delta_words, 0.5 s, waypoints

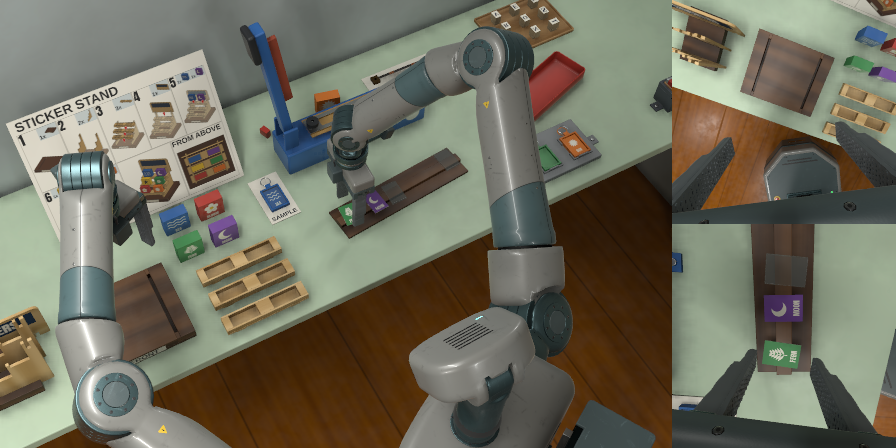R 14 1639 1134, 0 100 0, 41 0 -91, 68. L -380 1376 829, 0 100 0, 55 0 83, 128. Base. Camera 1692, -1 83 55, 100 1 0

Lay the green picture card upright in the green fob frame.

R down 14 away 4 tipaway 0 close 3 L right 0 tipaway 0 B500500500
